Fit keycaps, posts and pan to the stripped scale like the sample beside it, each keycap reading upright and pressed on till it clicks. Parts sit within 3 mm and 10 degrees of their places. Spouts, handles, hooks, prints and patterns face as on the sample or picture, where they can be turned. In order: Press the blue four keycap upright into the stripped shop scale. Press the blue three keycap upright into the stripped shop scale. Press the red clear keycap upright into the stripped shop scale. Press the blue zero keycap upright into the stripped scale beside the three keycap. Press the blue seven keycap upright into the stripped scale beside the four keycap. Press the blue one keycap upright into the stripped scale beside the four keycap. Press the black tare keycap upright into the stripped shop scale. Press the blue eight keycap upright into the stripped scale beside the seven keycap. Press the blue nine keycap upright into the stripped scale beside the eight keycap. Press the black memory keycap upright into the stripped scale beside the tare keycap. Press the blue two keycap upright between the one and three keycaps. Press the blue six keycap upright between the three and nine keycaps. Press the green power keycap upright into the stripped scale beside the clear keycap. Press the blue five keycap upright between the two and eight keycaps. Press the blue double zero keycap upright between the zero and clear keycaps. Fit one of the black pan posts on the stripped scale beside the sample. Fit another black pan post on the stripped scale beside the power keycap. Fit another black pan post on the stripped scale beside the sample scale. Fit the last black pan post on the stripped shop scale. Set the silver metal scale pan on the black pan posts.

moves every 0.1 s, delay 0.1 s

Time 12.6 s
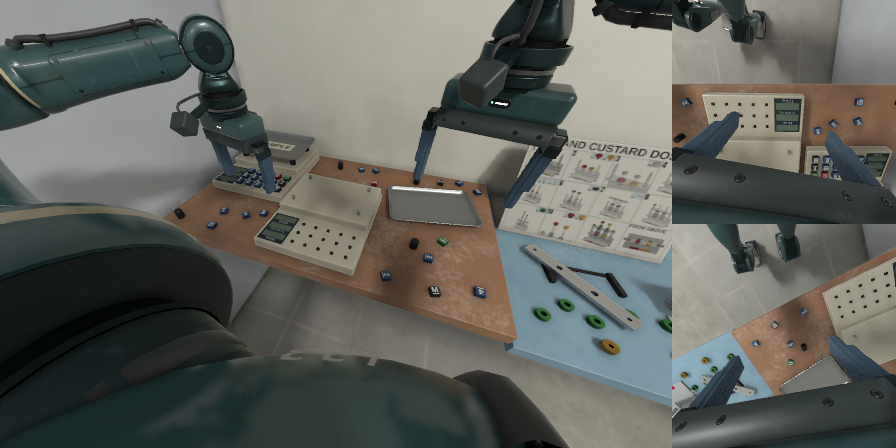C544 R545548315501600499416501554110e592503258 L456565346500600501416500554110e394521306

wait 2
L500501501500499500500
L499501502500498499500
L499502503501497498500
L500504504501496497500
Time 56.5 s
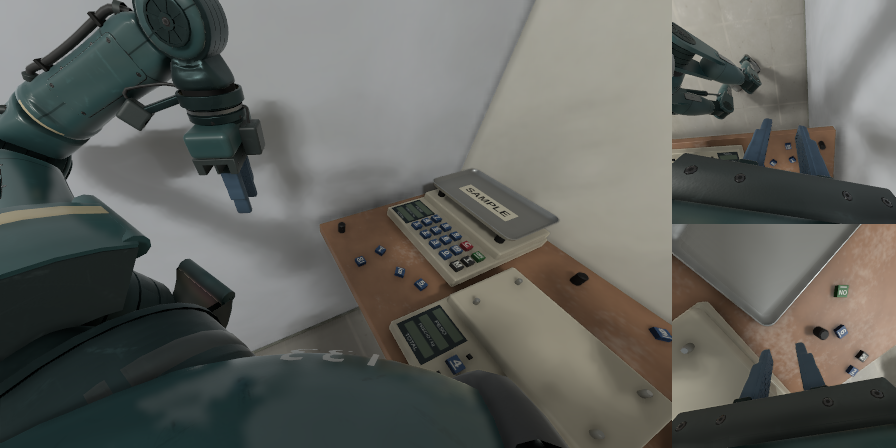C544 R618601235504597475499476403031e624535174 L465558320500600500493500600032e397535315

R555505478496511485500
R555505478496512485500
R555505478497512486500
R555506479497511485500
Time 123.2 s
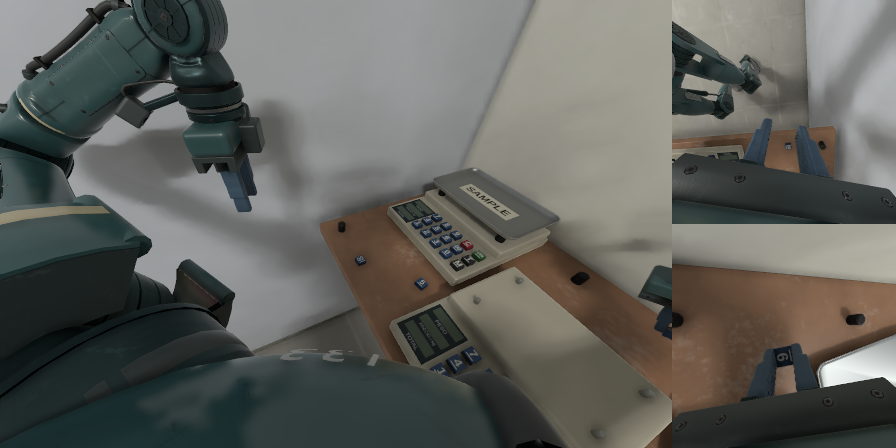C544 R651606287536592484563463432021e627540222 L465557320500600500493500600032e398535315

R477494493486469508500
R477495493486469508500e501491497 Le500500500
R477496493486469508500
R477496494487469509500
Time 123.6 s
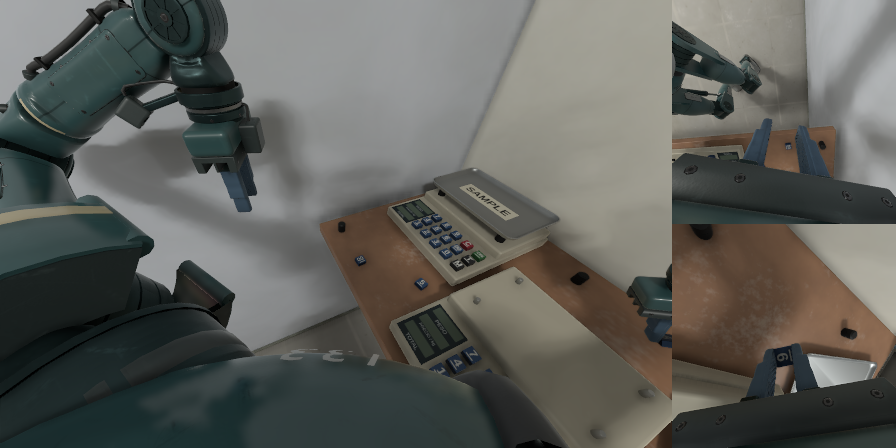C544 R639604283534592481592463484021e627537221 L465557320500600500493500600032e398535315

R478496493487469509500
R477496493487469509500
R477496493487469509500
R477496494488469509500
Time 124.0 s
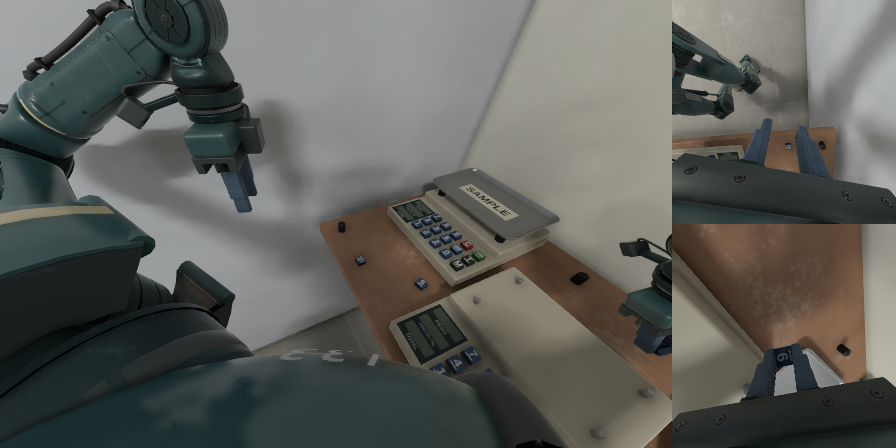C544 R629602280531592478591478535021e627536220 L465557320500600500493500600032e398535315

R477496493488469509500
R477497493488469510500
R478497494488469510500
R478497494488469510500e499495503
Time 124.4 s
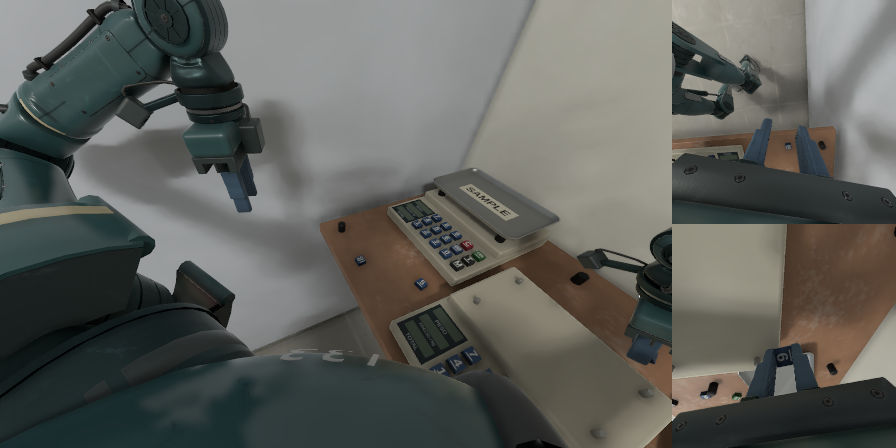C544 R619601277529592475565500576021e627535221 L465557320500600500493500600032e398535315

R477497493488468511500e498493505
R477498493488469511500
R477498493489469511500
R477498493490469511500
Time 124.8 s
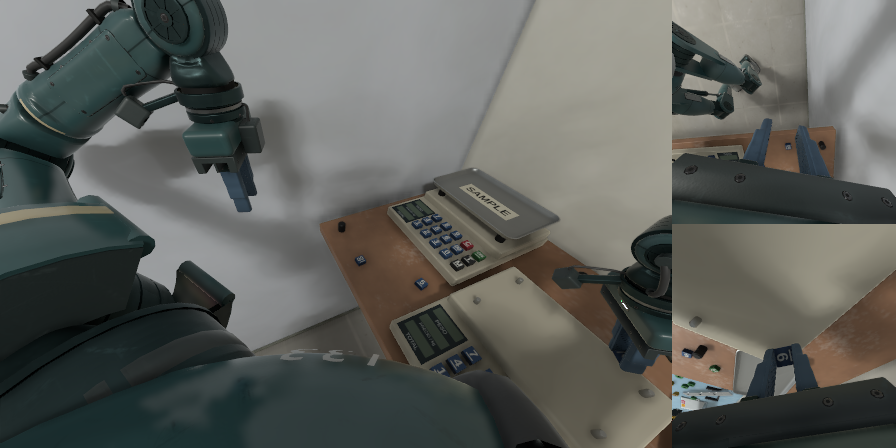C544 R611599274527592472526521594021e627532223 L465557320500600500493500600032e398535315

R477498493490469511500
R477499493489469512500
R477499493489469512500
R478499493490469512500
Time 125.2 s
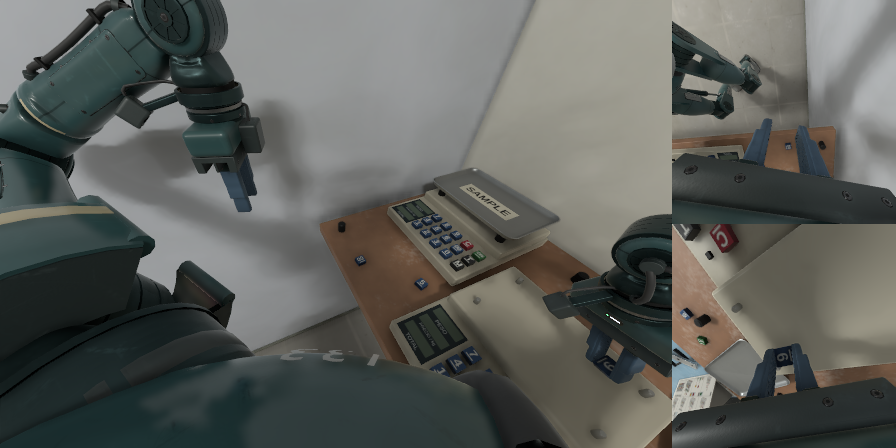C544 R599599271524592469469537588021e626533225 L465557320500600500493500600032e398535315

R477499493490469512500
R477499493491469513500
R477500493491469513500e497499508
R478501493491469513500
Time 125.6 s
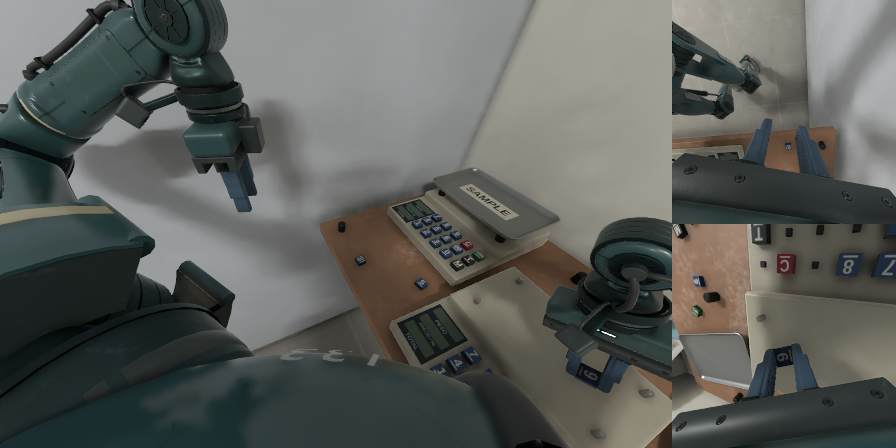C544 R589598267521592467426538556021e625533228 L465557320500600500493500600032e398535315

R478501494491469513500
R477501493491469513500
R477501493491469514500
R477502493492470514500
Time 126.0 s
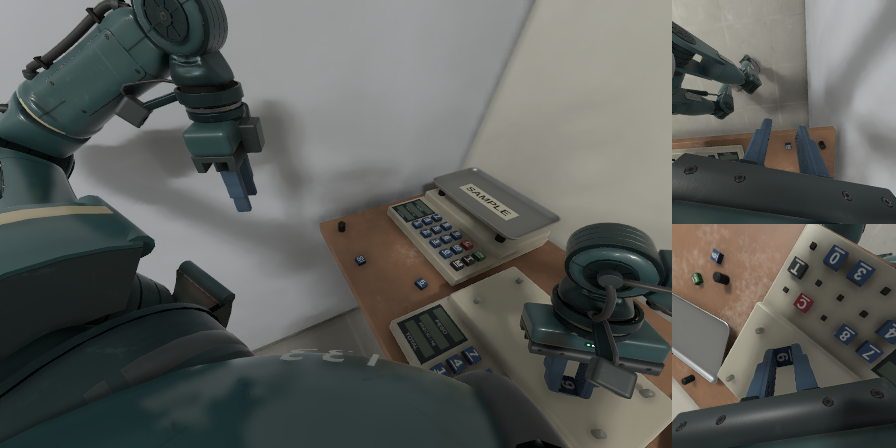C544 R579599264519591464403524510021e623535233 L465557320500600500493500600032e398535315

R477504493492470514500
R478506494492470514500e494507513
R481512494493474513500e495508511
R485518495495480510500
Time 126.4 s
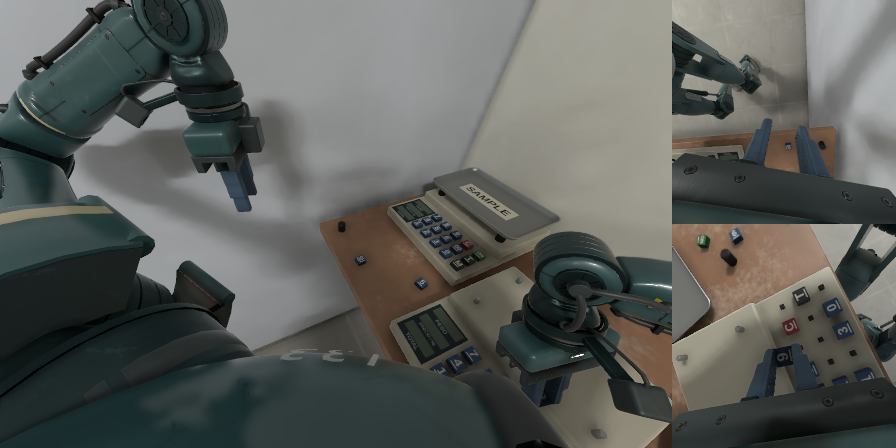C544 R571602262517591461404505471021e621538238 L465557320500600500493500600032e398535315

R492519497498489506500
R498516500500496502500
R500509500
R500503500
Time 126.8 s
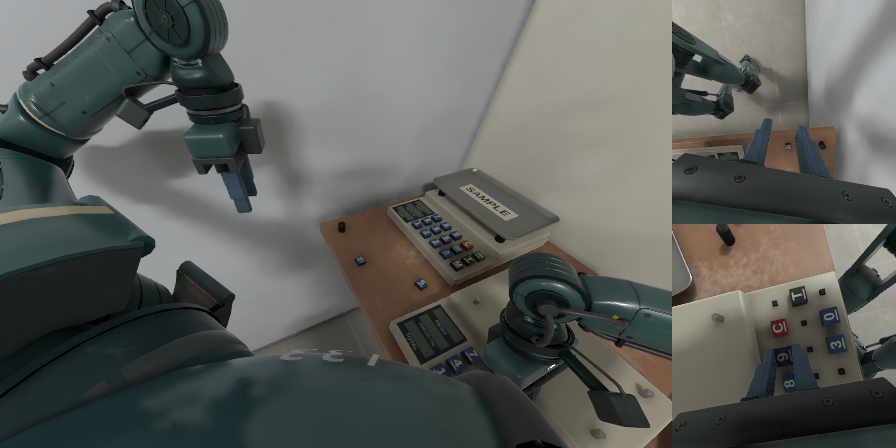C544 R568609261516591461408500461021e620543240 L465557320500600500493500600032e398535315

hold
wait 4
R501502500
R501505500
R500505500
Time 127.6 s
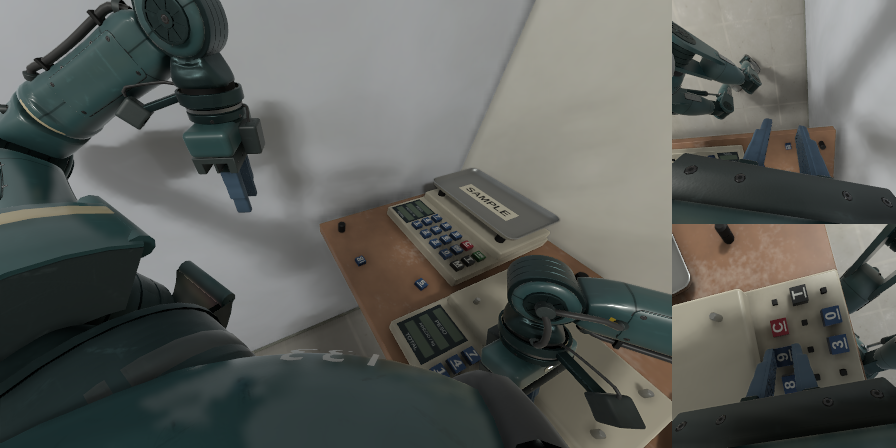C544 R569610261516591461408500461021e620543240 L465557320500600500493500600032e398535315

R500505500
R500506500
R500506500
R500507500
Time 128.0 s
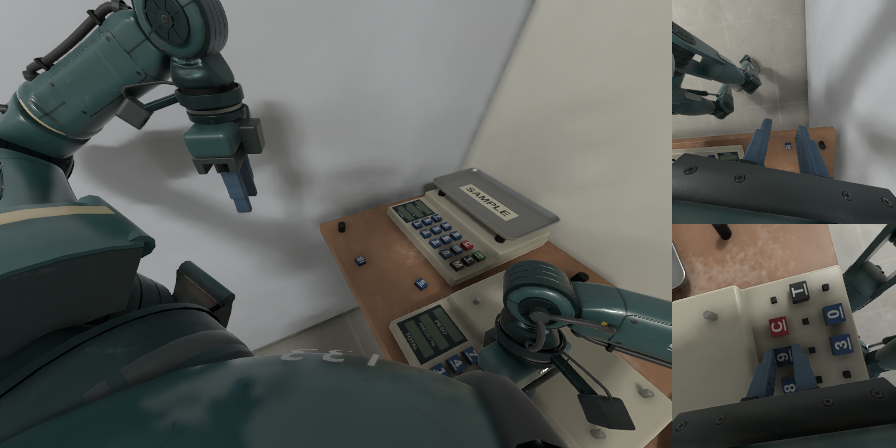C544 R569612261516591461408500461021e620545240 L465557320500600500493500600032e398535315

R500509500
R500511500500500500500
R501512500
R501513500
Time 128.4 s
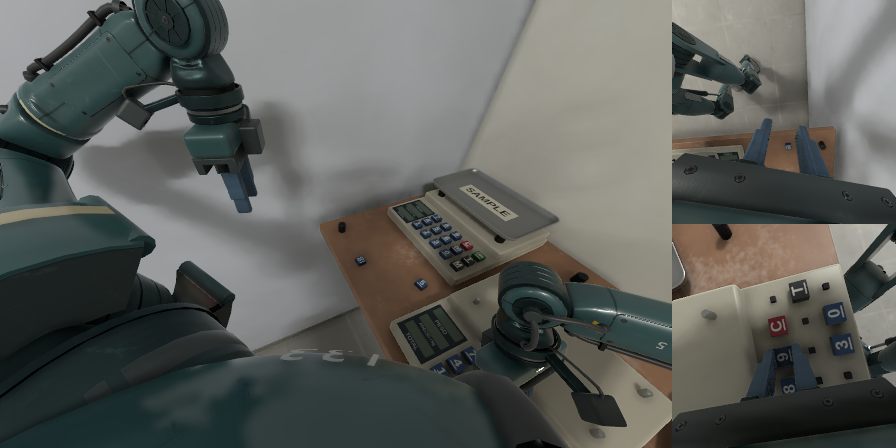C544 R569613261517590460408501461021e619545241 L465557320500600500493500600032e398535315

R501512500
R501506500
R501500500
R500498500
hold
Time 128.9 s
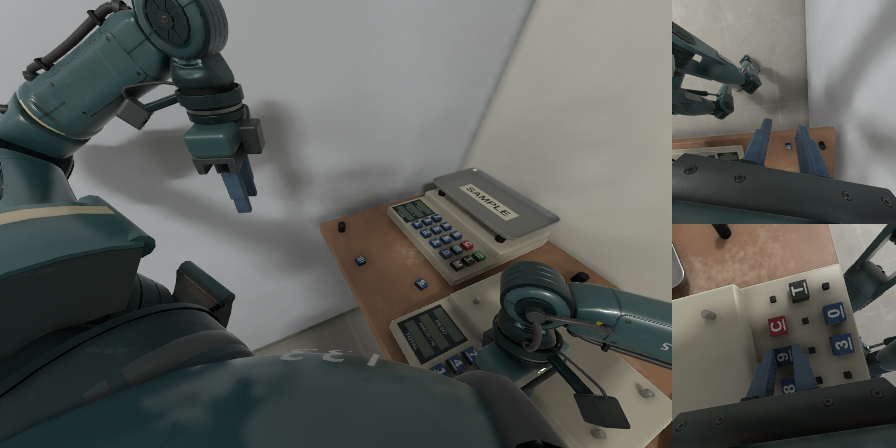C544 R569612261517590461408500461021e619545240 L465557320500600500493500600032e398535315

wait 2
R500499500
R500500500500500500510
R500500500500500501504
R500499500
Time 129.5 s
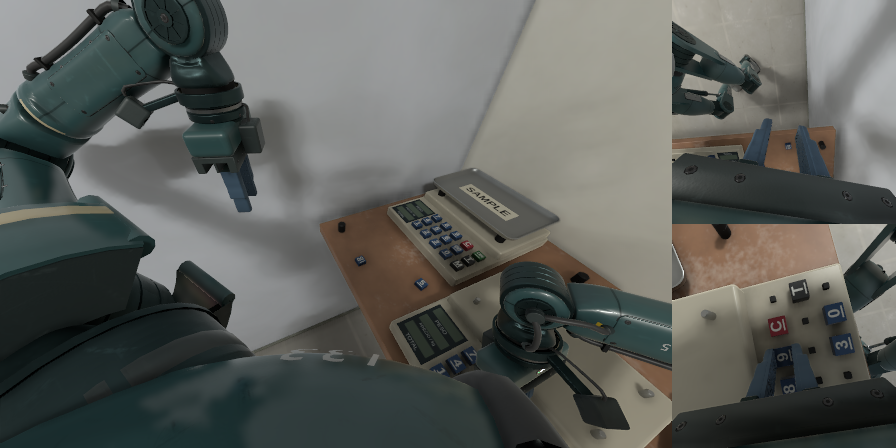C544 R569612261517590461408501461026e619545240 L465557320500600500493500600032e398535315

R499494499
R498489497
R492486489
R486485480
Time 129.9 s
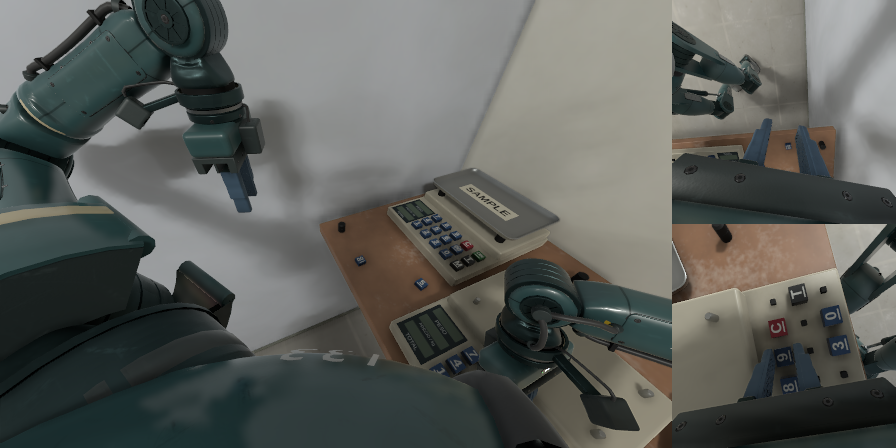C544 R568609260516591461408500461025e620543240 L465557320500600500493500600032e398535315

R488489481
R492494487
R496498493
hold
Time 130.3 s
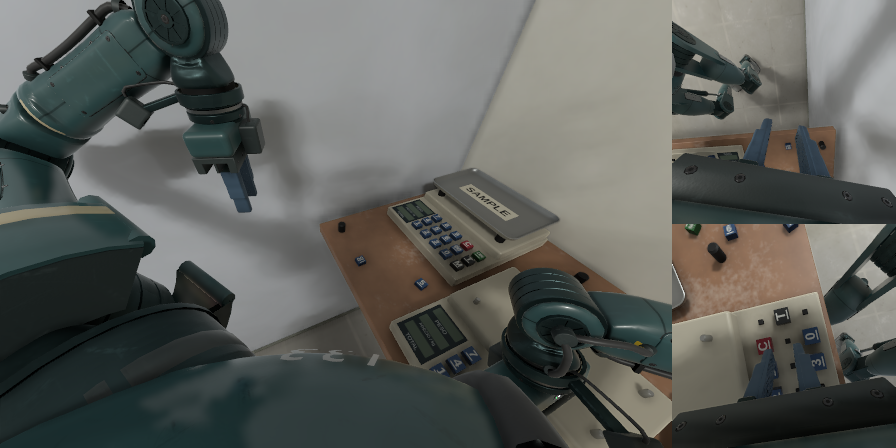C544 R563605253516591461408500461025e620542239 L465557320500600500493500600032e398535315

R500500500
hold
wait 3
R499500501
hold
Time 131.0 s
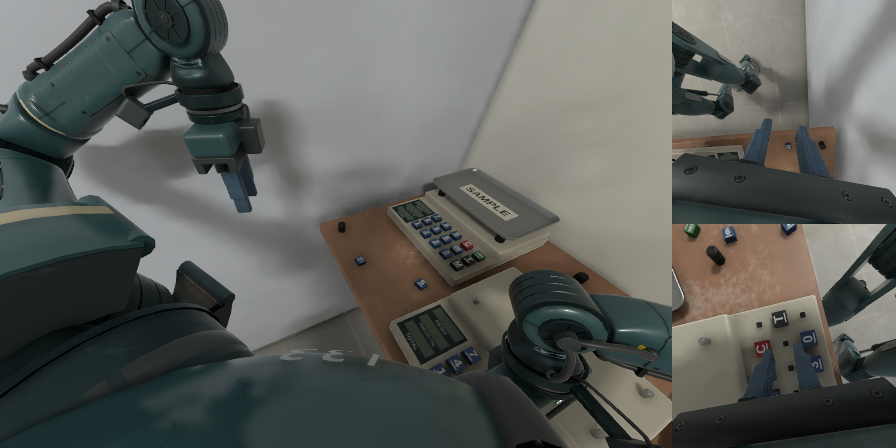C544 R563605253516591461408500461025e620542240 L465557320500600500493500600032e398535315

hold
hold
B498500496
B494500485
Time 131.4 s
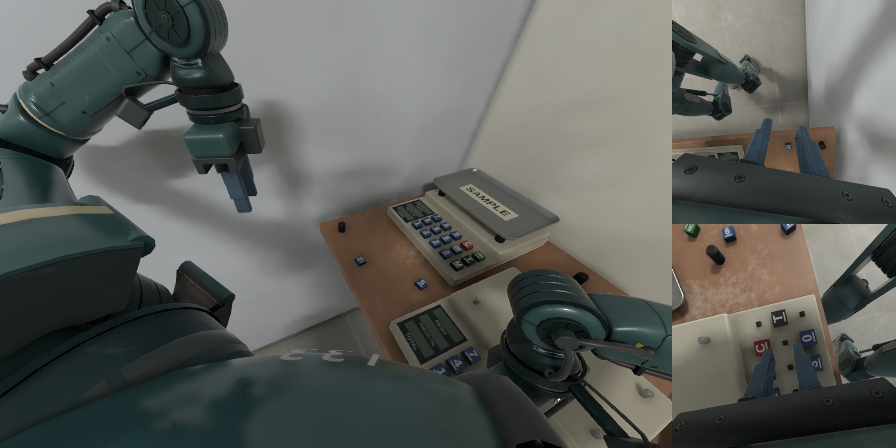C544 R563605253516591461408500461025e620542240 L465557320500600500493500600032e398535315

B488499469
B481499454
B476499443
B473499436
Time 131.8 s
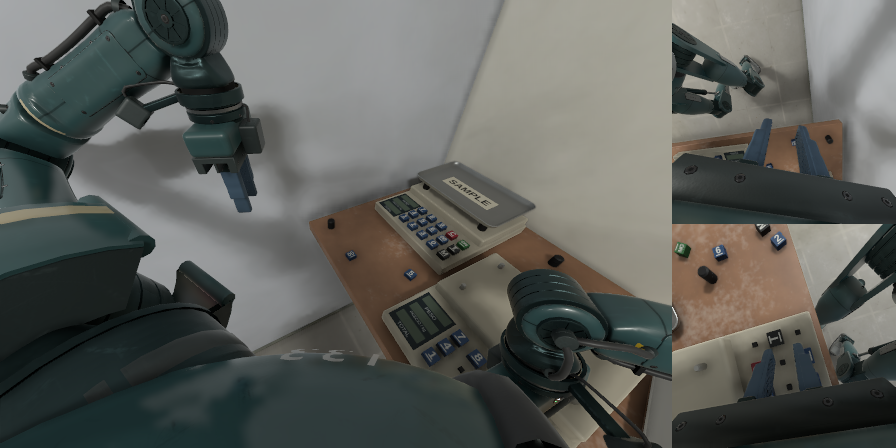C544 R563605253516591461408500461025e619542235 L465557320500600500493500600032e399535316

B472499433
B473499434
B476499439
B480499449
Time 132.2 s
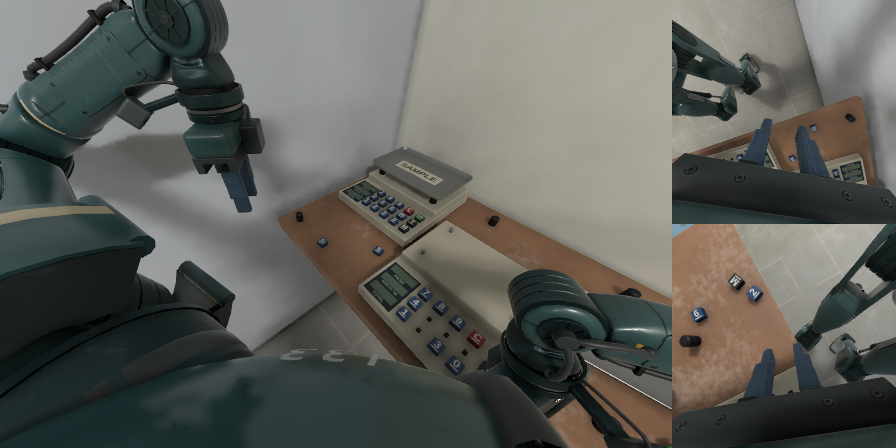C544 R563605253516591461408500461025e620542240 L465557320500600500493500600032e398535315

B485499462
B491499477
hold
hold
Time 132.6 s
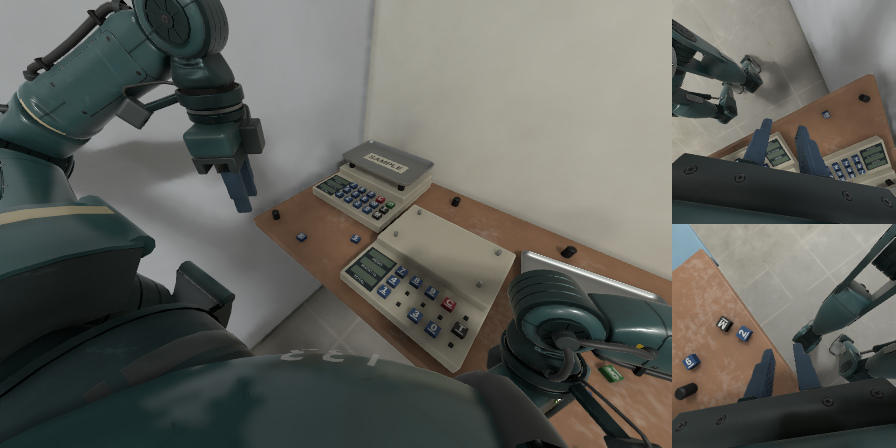C544 R563605253516591461408500461025e620542240 L465557320500600500493500600032e398535315

R505498500502504499507 B500500500
R512496497506508499500
R524501494511516498500
R534508493515523497500
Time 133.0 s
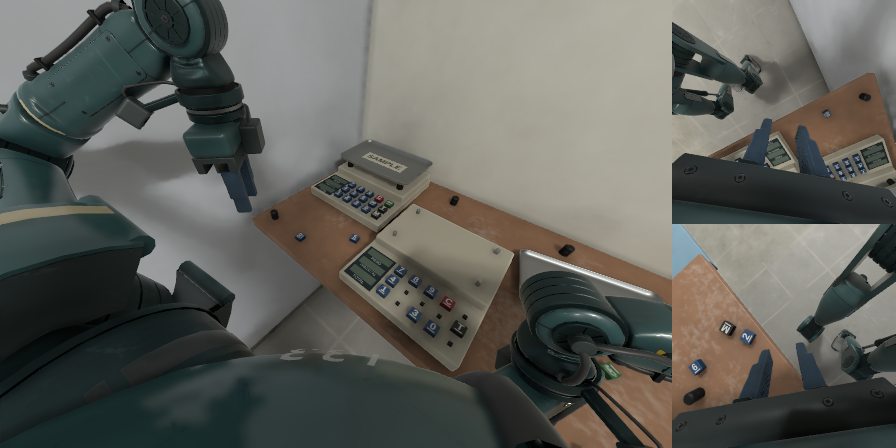C544 R567604252514593466405503470032e625541230 L465557320500600500493500600032e398535315

R540514492517527498500
R542517492518529500500
R541519492516529501500
R537521492514527502500
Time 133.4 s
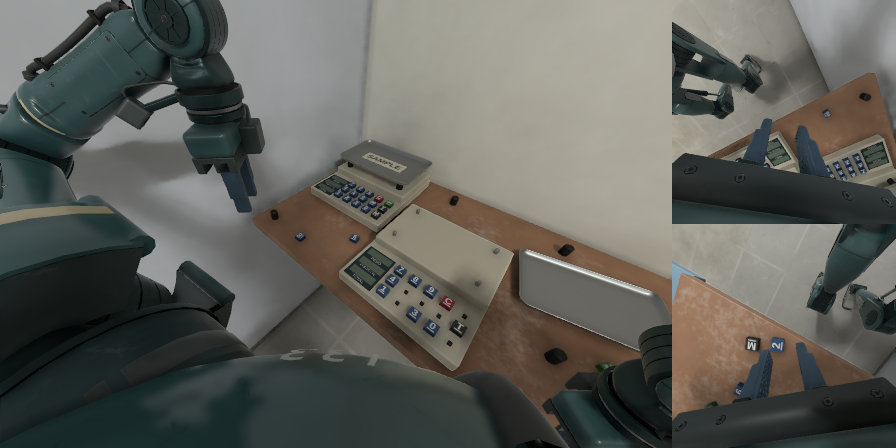C544 R584611249505599487401506514032e629543196 L465557320500600500493500600032e397535315

R528519494510520502500
R517514496506511501500
R507507499503505500500
R502502500
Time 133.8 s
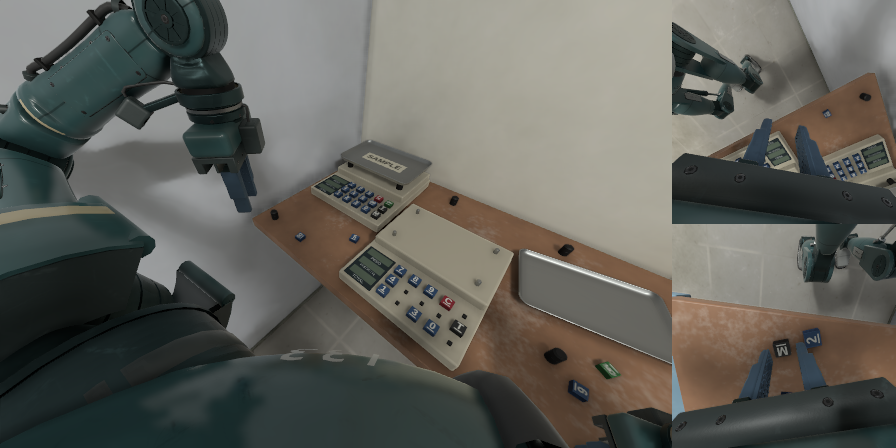C544 R595618247500600500408500540032e627544181 L465557320500600500493500600032e398535315

hold
hold
R500504501
R500508502
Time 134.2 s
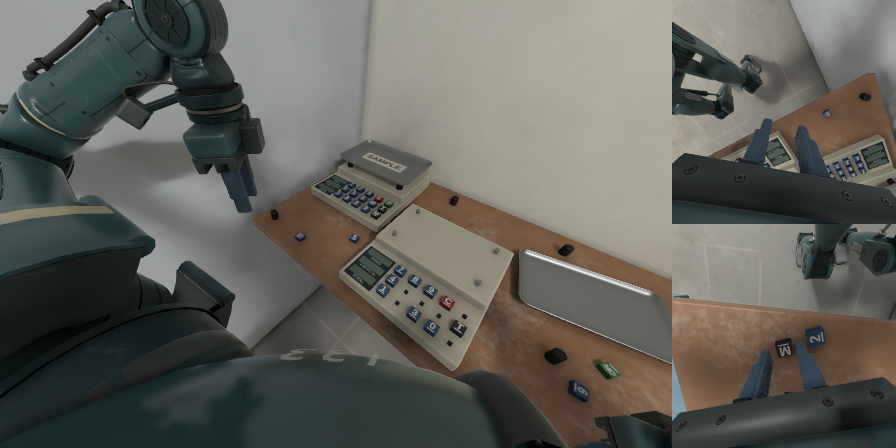C544 R595619247500600500408500540032e627544182 L465557320500600500493500600032e398535315

R500511502
R501511501
R501509500
R500505501
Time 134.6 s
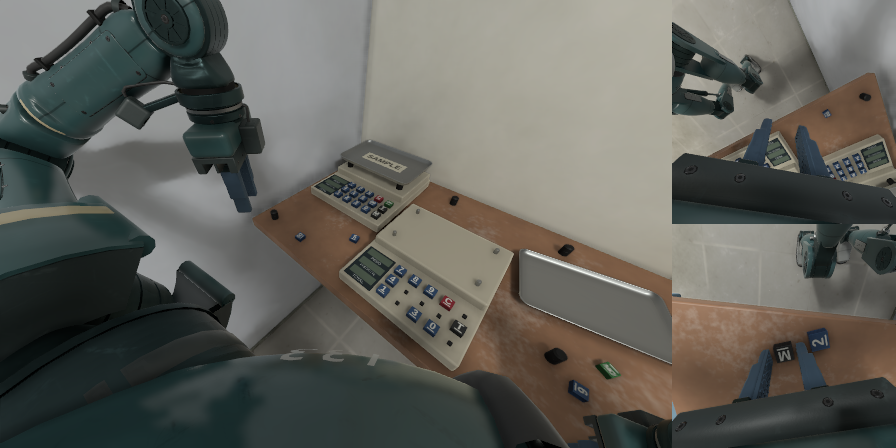C544 R595623247500600500408500540032e627546183 L465557320500600500493500600032e398535315

R500502501
R500501500
R500500499500500500478
hold
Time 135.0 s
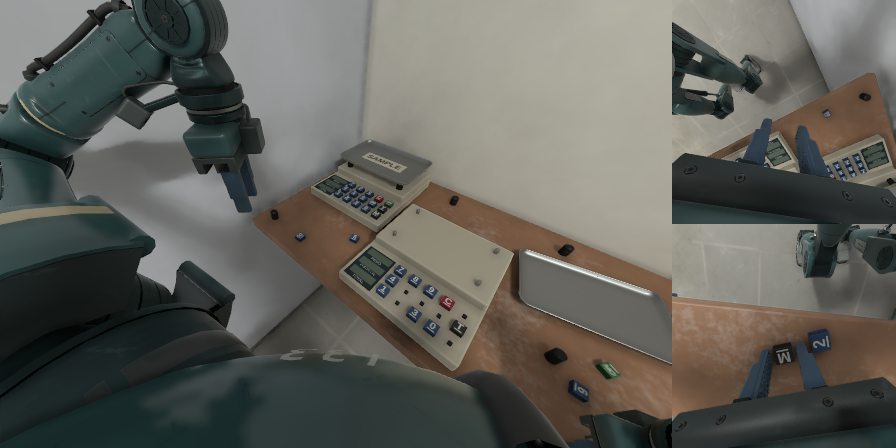C544 R595624247500600500408500540026e627546184 L465557320500600500493500600032e398535315

R500500500
hold
hold
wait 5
R499495501
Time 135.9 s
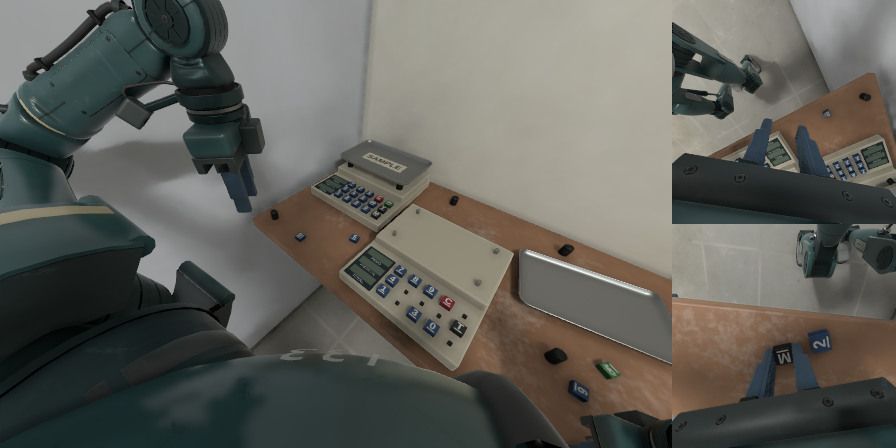C544 R595624247500600500408500540022e627546184 L465557320500600500493500600032e398535315

R496489503
R487485512500503500500
R477484522500506501500e506498534
R469484530500508501500e506497549
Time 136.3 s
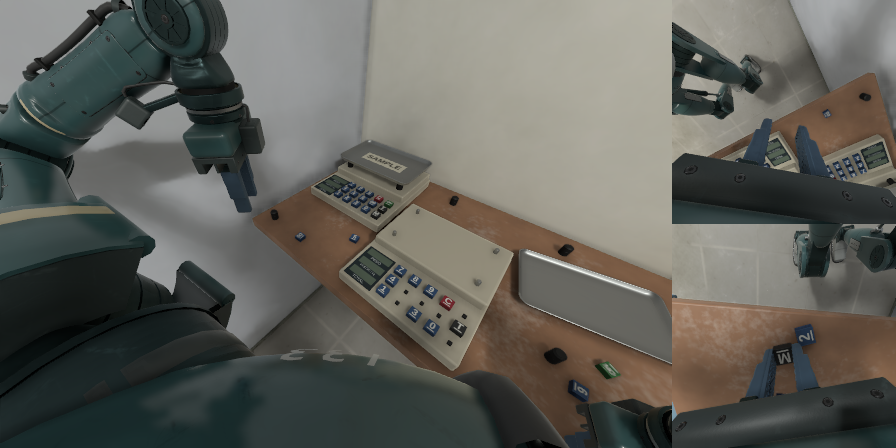C544 R589618253500600500410500544022e629545191 L465557320500600500493500600032e398535315

R464485534500509500500
R461486536500509500500
R460488537500509500500
R460489537500510500500
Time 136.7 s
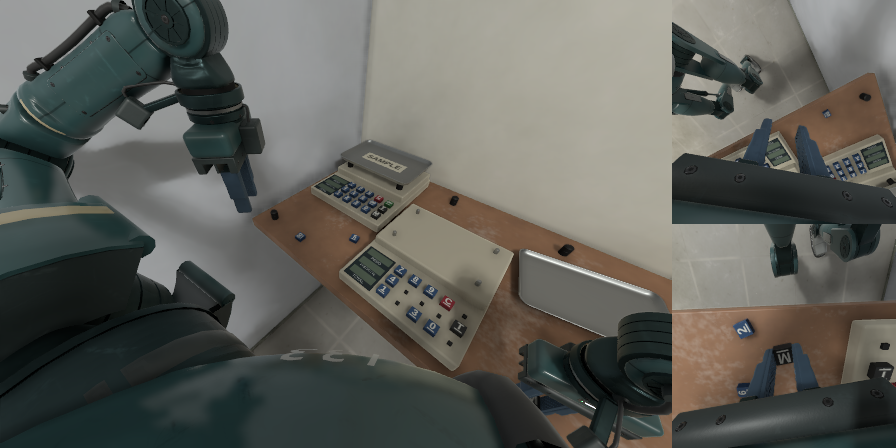C544 R573612268500600499417501556022e628546219 L465557320500600500493500600032e398535315

R461491536500510501500
R464494532501508501500e480500548
R470497527501507500500e481499539
R480500519500505500500
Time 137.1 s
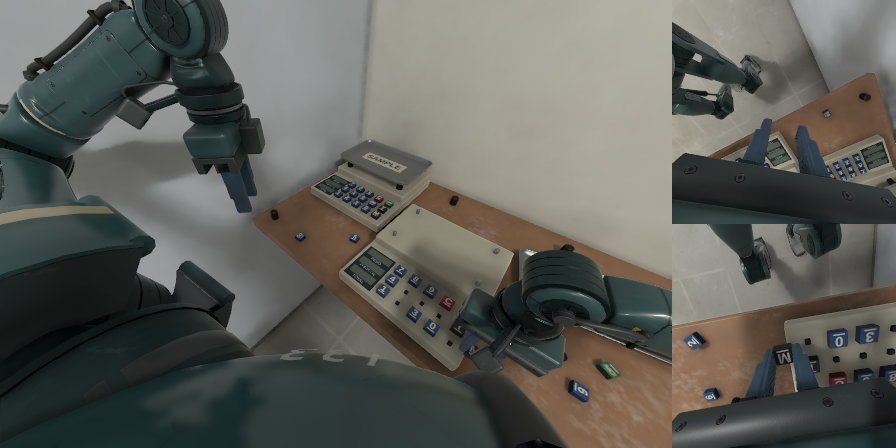C544 R556609283500600499426501567022e619546241 L465557320500600500493500600032e398535315

R489502511500503501500
R495502505
R499501501501500500500
hold
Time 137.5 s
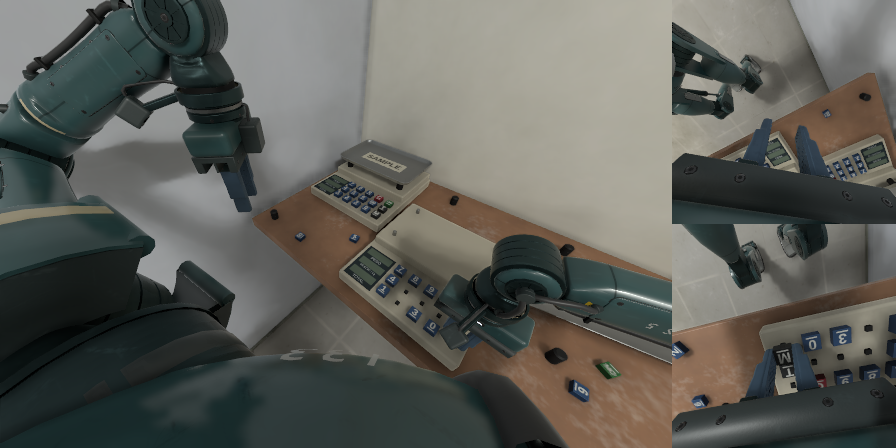C544 R554609285500600500427500568022e617546244 L465557320500600500493500600032e398535315

hold
hold
R500503499
R500506499
R500506499
